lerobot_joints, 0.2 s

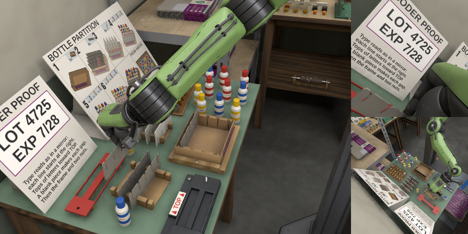R joints 1 45 65 -79 87, 314 -641 141, -21 -12 -97, -11 -98 14, 0, tips 15 37 124, 17 49 125, 7 44 63, -10 42 56. Torso joints 915. Base. Camera 794 -244 688, -70 -35 -62, -41 91 -5
{"j1.pos": 1.0, "j2.pos": 45.0, "j3.pos": 65.0, "j4.pos": -78.9, "j5.pos": 86.9, "grip.pos": 0, "thumb_x.pos": 14.9, "thumb_y.pos": 37.5, "thumb_z.pos": 124.3, "index_x.pos": 17.0, "index_y.pos": 49.1, "index_z.pos": 124.8, "middle_x.pos": 6.5, "middle_y.pos": 44.1, "middle_z.pos": 62.7, "ring_x.pos": -10.1, "ring_y.pos": 42.3, "ring_z.pos": 56.2, "t1.pos": 915.0, "forward.pos": 0.0, "left.pos": 0.0, "turn_left.pos": 0.0}

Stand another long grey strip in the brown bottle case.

{"j1.pos": -0.4, "j2.pos": 45.2, "j3.pos": 66.9, "j4.pos": -79.9, "j5.pos": 87.8, "grip.pos": 0, "thumb_x.pos": 16.7, "thumb_y.pos": 49.5, "thumb_z.pos": 120.5, "index_x.pos": 18.0, "index_y.pos": 43.6, "index_z.pos": 121.8, "middle_x.pos": 6.5, "middle_y.pos": 44.1, "middle_z.pos": 62.6, "ring_x.pos": -10.1, "ring_y.pos": 41.9, "ring_z.pos": 56.9, "t1.pos": 914.9, "forward.pos": 0.0, "left.pos": 0.0, "turn_left.pos": 0.0}
